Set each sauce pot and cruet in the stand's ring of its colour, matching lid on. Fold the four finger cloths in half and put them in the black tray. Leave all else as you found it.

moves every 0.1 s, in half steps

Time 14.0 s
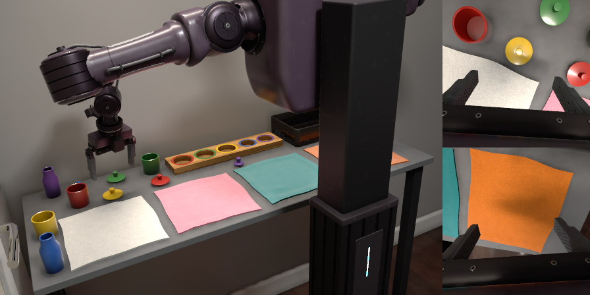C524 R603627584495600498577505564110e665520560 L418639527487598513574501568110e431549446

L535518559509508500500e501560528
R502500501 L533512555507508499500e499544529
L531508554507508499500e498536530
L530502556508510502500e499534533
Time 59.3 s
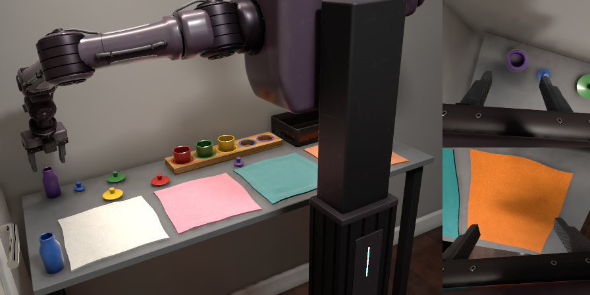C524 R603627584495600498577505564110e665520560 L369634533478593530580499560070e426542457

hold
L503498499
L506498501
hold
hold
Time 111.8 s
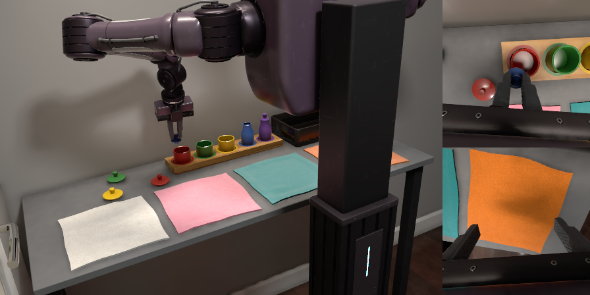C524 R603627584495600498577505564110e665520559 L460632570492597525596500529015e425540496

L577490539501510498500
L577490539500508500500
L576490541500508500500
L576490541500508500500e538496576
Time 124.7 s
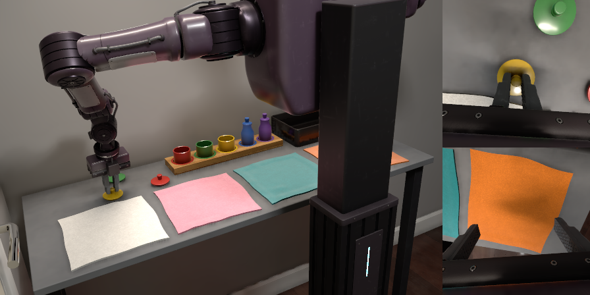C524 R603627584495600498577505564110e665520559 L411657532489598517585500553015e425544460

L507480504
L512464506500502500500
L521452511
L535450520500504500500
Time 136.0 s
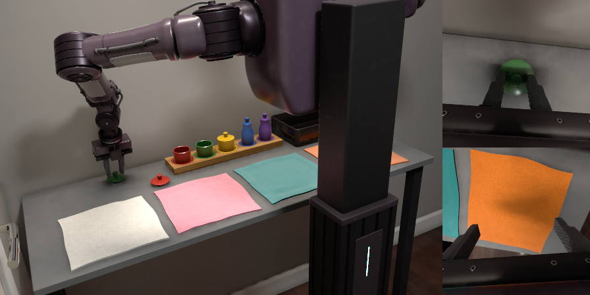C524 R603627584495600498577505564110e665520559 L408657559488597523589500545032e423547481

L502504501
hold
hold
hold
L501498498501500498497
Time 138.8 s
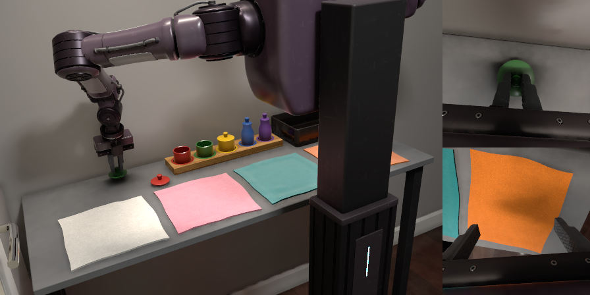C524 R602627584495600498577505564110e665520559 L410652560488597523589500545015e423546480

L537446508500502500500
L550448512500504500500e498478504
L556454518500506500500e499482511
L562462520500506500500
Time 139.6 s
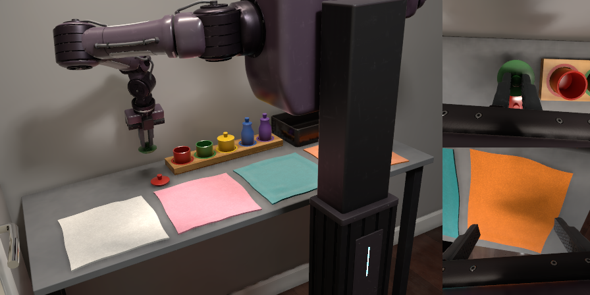C524 R603627584495600498577505564110e665520559 L437637568490596524593500538015e423542484

L573494524500508500500e507500548
L573496524501506498500e511496553
L570498525501506498500
L571500523500508500500
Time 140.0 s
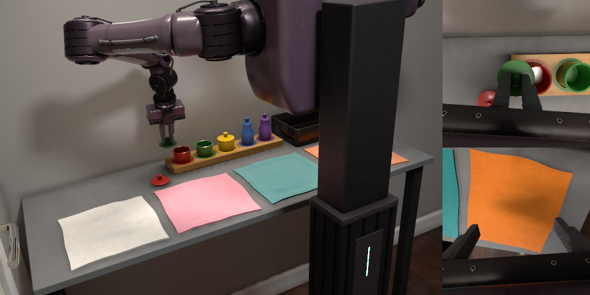C524 R603627584495600498577505564110e665520559 L452637574492596525594500533015e425542495

L573500524500506500500
L572498526500506500500
L569498527500506500500
L568500526500506500500e524506558
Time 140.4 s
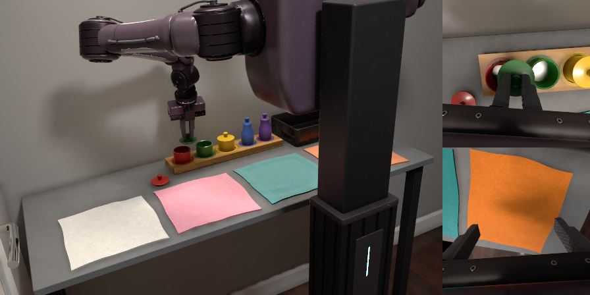C524 R603627584495600498577505564110e665520559 L468637581493597525596500528015e429544507

L562506523e527502557
L551510519500504500500
L534508513
L521504506
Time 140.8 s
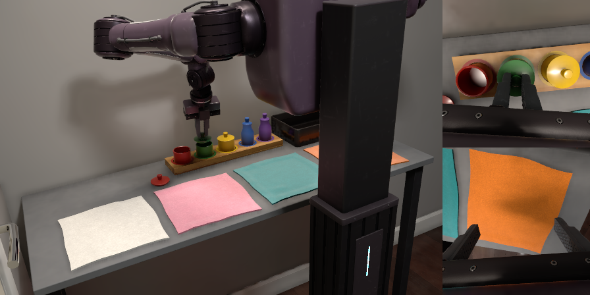C524 R603627584495600498577505564110e665520559 L478639585493597525597500526015e434545517

hold
hold
hold
hold
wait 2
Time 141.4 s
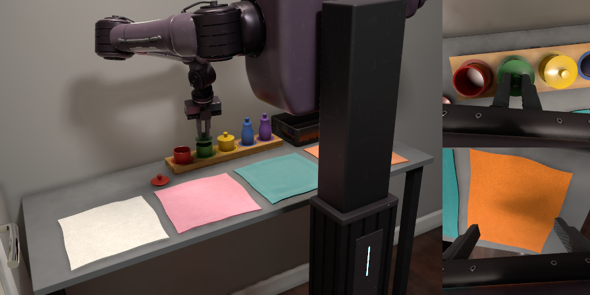C524 R603627584495600498577505564110e665520559 L479639585493597525597500526015e435545518

hold
L497498496
hold
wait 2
L499502497
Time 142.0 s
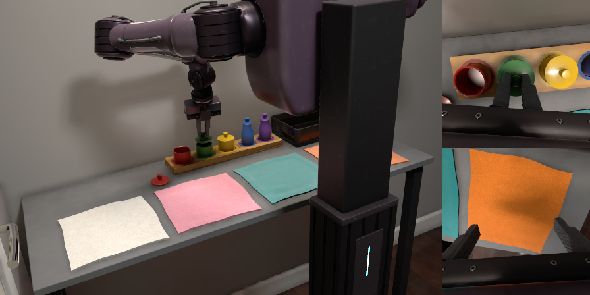C524 R603627584495600498577505564110e665520559 L479639585493597525597500526015e435545518

L499506497
L499508497
L499506497
L500506496
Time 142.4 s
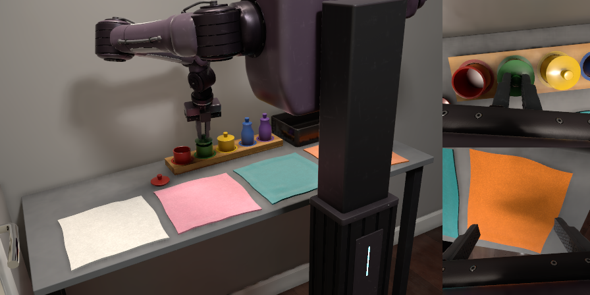C524 R603627584495600498577505564110e665520559 L479641585493597525597500526015e435546518

L500508496
L499508497
L501508498
L499508497
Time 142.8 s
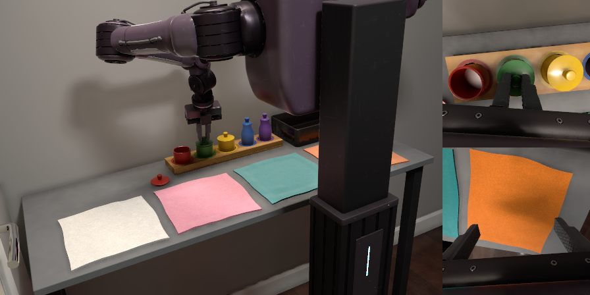C524 R603627584495600498577505564110e665520559 L479643585493597525597500526015e435547518

L499508497
L499506497
L499498497
hold
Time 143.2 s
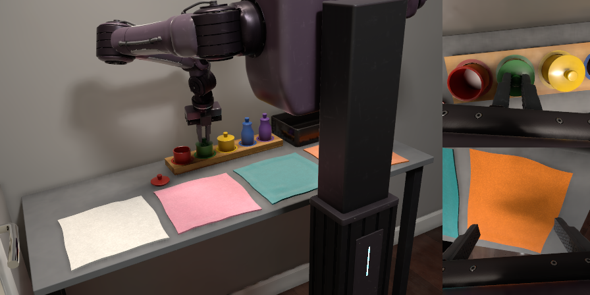C524 R603627584495600498577505564110e665520559 L479643585493597525597500526015e435548518

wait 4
L499498497500500500517
hold
hold
hold
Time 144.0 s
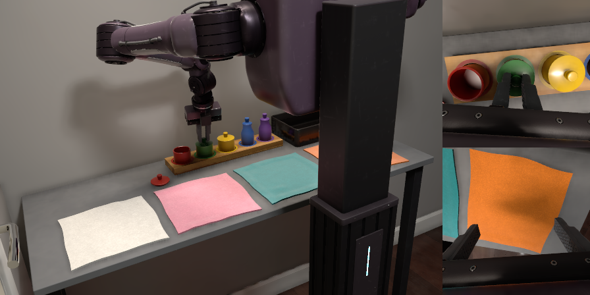C524 R603627584495600498577505564110e665520559 L479643585493597525597500526022e435548518

hold
hold
L499500497
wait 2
L500490496
L500478491
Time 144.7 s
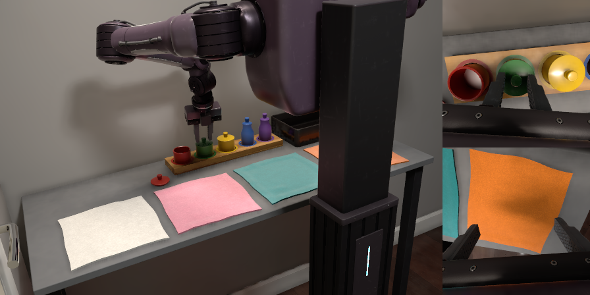C524 R603627584495600498577505564110e665520559 L479643585493597525597500526032e435547518

L496466482
L489460469
L468470452498496499500
L450484440498494499500
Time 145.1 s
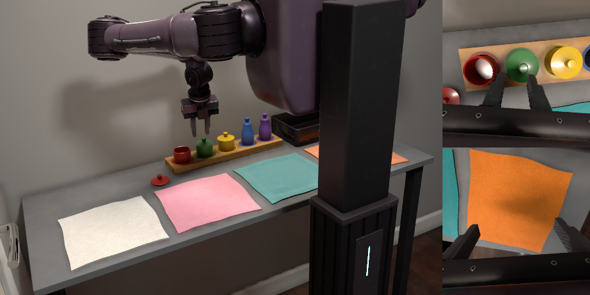C524 R603627584495600498577505564110e665520559 L476636579493597524596500527032e431544511

L439492435498494499500e467488425
L437496434496494498500e474490424
L439502435496494498500e478494421
L442508434498494499500e484500418
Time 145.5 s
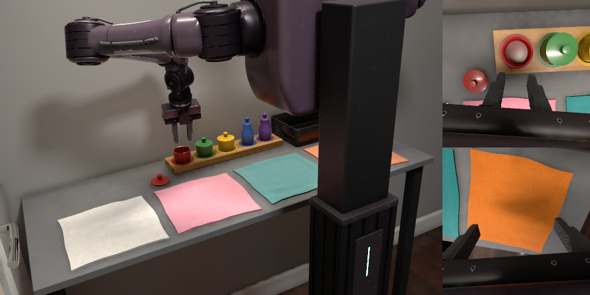C524 R603627584495600498577505564110e665520559 L462635564493597522595500532032e425542493

L443516437498494499500e488498422
L444524438498494499500
L451526446498494499500
L458526454
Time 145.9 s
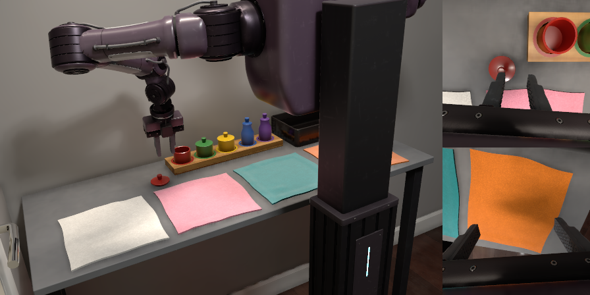C524 R603627584495600498577505564110e665520559 L451639553493598521593499536032e423543476

L472520468497498501500
L483512480
hold
L499500497
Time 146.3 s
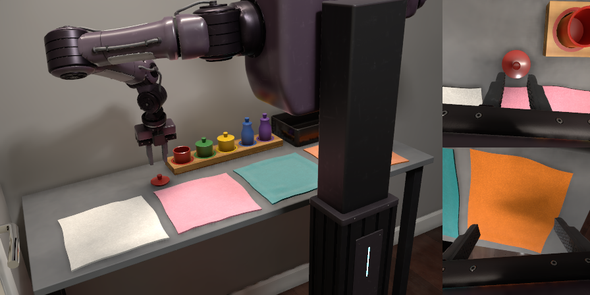C524 R603627584495600498577505564110e665520559 L446643547493598519593500537032e423543471

hold
hold
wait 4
L503502499
L502508501
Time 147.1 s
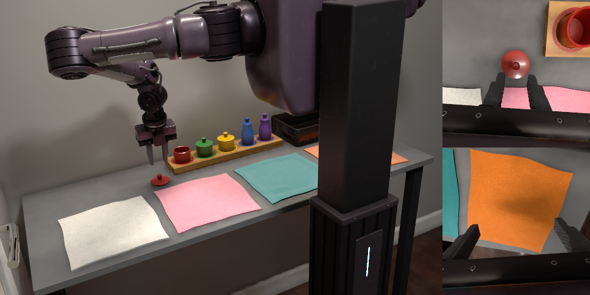C524 R603627584495600498577505564110e665520559 L446643547492598520593500537032e423543472

L499516502
L499520502
L498526504
L498530504
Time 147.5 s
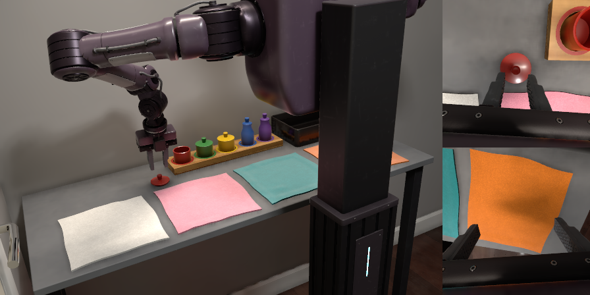C524 R603627584495600498577505564110e665520559 L445649548492598519593500537032e423545474

L498532504500498500500
L498532504
L497528505
L498522504
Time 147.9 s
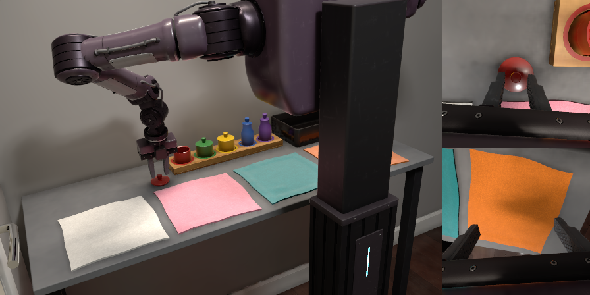C524 R603627584495600498577505564110e665520559 L445656549492598519593500538032e423548478

L499514502
L501510498
L500504500
hold
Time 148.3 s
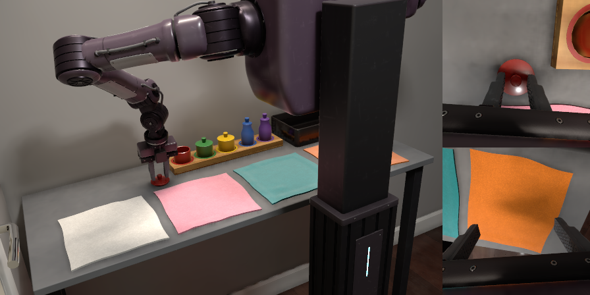C524 R603627584495600498577505564110e665520559 L445658550492598519593500538032e424549479

hold
L501498498
L501498498500500500497
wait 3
L501500498502500501497
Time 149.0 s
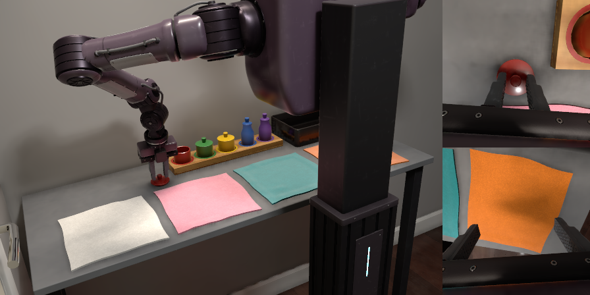C524 R603627584495600498577505564110e665520559 L445657550492598519593500538028e424549479

L501500498502500501497
L499498497500500500497
L501498498500500500497
L501498498500500500497
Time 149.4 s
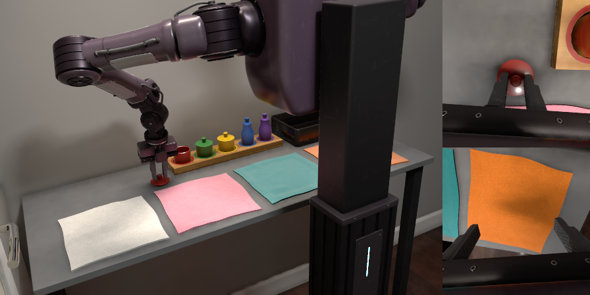C524 R603627584495600498577505564110e665520559 L445657550492598520593500538022e424549479

L501500498500500500497
L501500498500500500497
L501498498500500500497
L501498498500500500497
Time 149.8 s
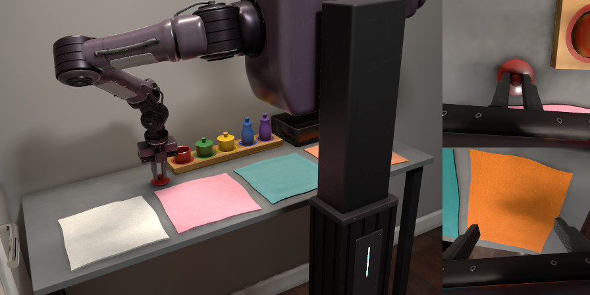C524 R603627584495600498577505564110e665520559 L445657550492598519593500538016e424549479

L501498498500500500497
hold
L501500498500500500497
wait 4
L500490500
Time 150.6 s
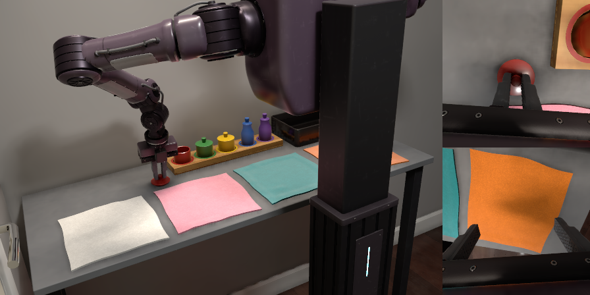C524 R603627584495600498577505564110e665520559 L445658550492598519593500538015e424549479

L500480500e498490499
L503464504e496482498
L506448505e496478498
L513440518
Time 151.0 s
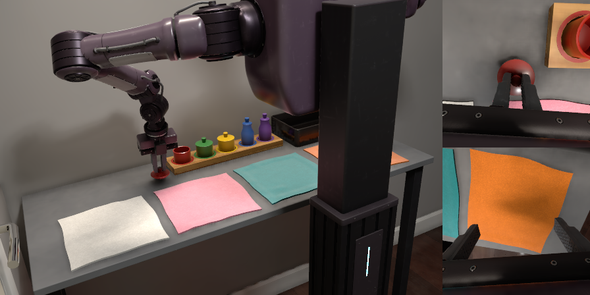C524 R603627584495600498577505564110e665520559 L445652551492598519593500538015e423545478

L522440532
L529448544
L533460553
L537474559
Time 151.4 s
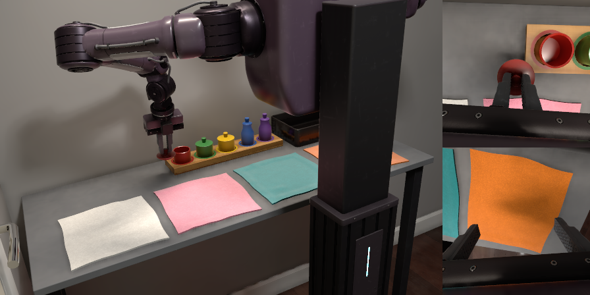C524 R603627584495600498577505564110e665520559 L451639560492598519593500538015e424543487

L539486560
L537498555
L531506545e516500560
L520506531e511502539
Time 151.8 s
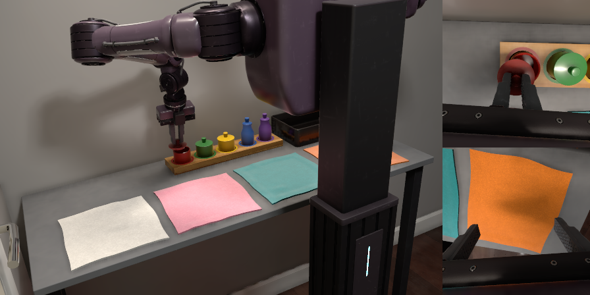C524 R603627584495600498577505564110e665520559 L458638572492598519593500538015e427543502

L511504517e510504525
L506502505
hold
hold
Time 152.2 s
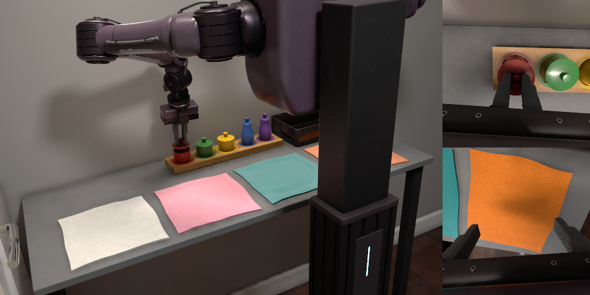C524 R603627584495600498577505564110e665520559 L461639575492598519593500538015e428544505

hold
hold
L501502498
L499506497
L499508497
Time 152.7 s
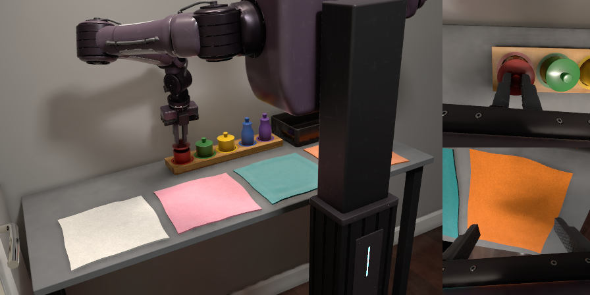C524 R603627584495600498577505564110e665520559 L461640576492598519593500538015e428544505

L499506497
L500506496
L500508496
L499508497
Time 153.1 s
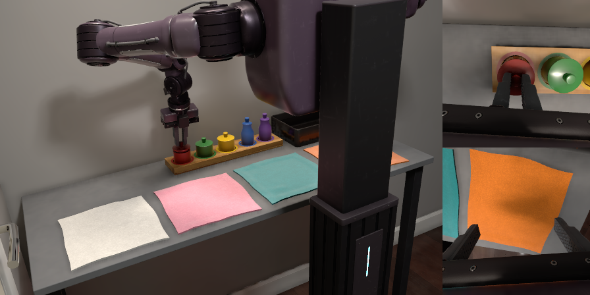C524 R603627584495600498577505564110e665520559 L461642575492598519593500538015e428545505

L501508498
L501508498
L501508498
L499506497
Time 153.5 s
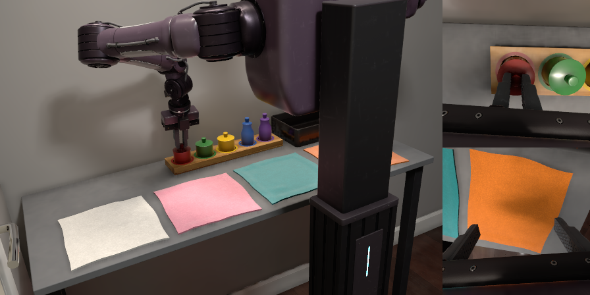C524 R603627584495600498577505564110e665520559 L461644575492598519593500538015e429546505

L499498497
hold
hold
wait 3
L501498498500500500517
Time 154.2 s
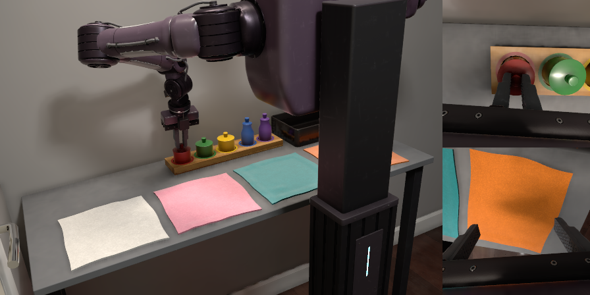C524 R603627584495600498577505564110e665520559 L461644575492598519593500538015e428546505

hold
hold
L499500497
hold
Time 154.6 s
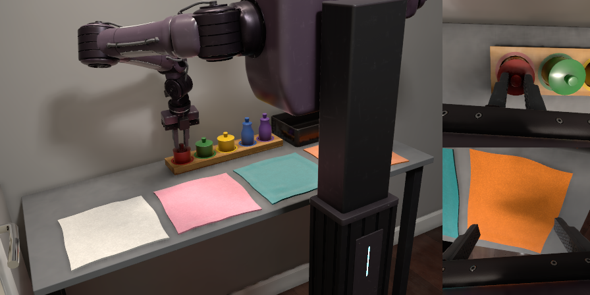C524 R603627584495600498577505564110e665520559 L461644575492598519593500538029e429546505

hold
hold
hold
R497500496500498500460 L500490496501500498518
R495500497500494500460 L501478494
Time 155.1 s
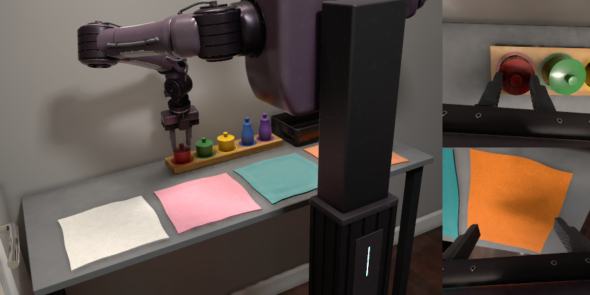C524 R603627584495600498576505564110e665521559 L461643575492598519593500538046e428546505

R490500497500490500460 L506462488
R486502497502486501460 L514454478499504502500
R483504498503482499460 L524462474499514502500
R479506498501478498472 L535474475497524501500
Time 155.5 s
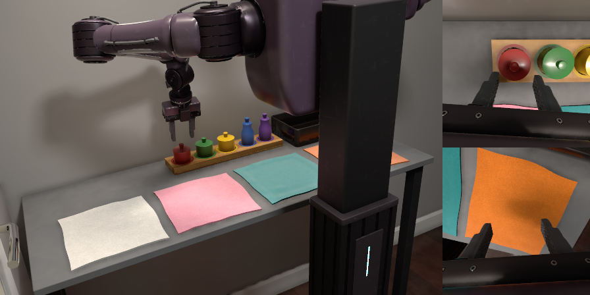C524 R599628584495600498569504572064e665525562 L464634572493598520594500533050e427543502

R479506498501478498500 L536484478495528502500
R477506497500478500500 L534490486496528503500
R479504498500478500500 L533494488496528503500
R479504498503478499500 L533494488496528500500e507492517
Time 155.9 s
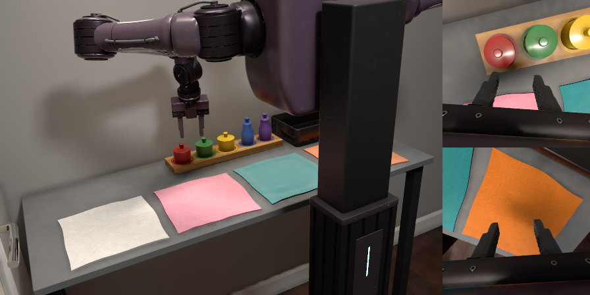C524 R594629584496600498556504583050e664537566 L472632568495598518599503512050e428542504

R479504498503478499500 L532494490496530500500e506488519
R478506495501478498500 L531496491496530503500
R479506498501480498500 L533496492496528503500
R479504498500480500500e481534519 L533496492496528500500
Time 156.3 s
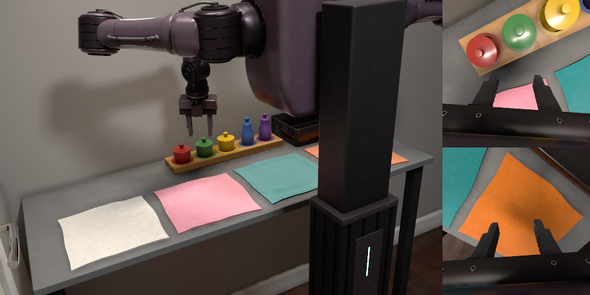C524 R590631584497600498541503591050e661549569 L479631567498599515599504490050e429540508

R479504498500478500500e481514524 L533498492496528500500
R479504498503478499500e477512527 L534500491496528503500
R478506495503478499500e476508528 L536500491496528503500
R478506495500478500500e477508527 L538498492496528500500
